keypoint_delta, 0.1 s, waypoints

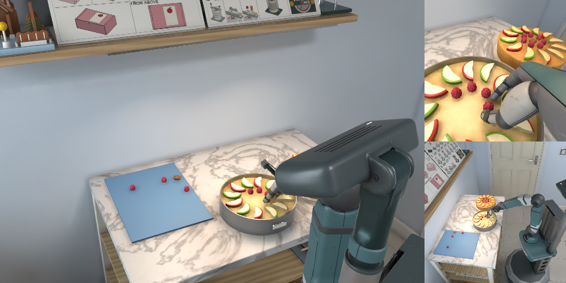R 197 830 1099, -49 85 22, 61 15 78, 11, tips 15 28 124, 15 65 125, 6 44 74. Base. Camera 894, 1 50 87, 100 -1 0

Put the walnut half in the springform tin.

R497486502498499495505501505t500494500i500506500m500500499 B500500500
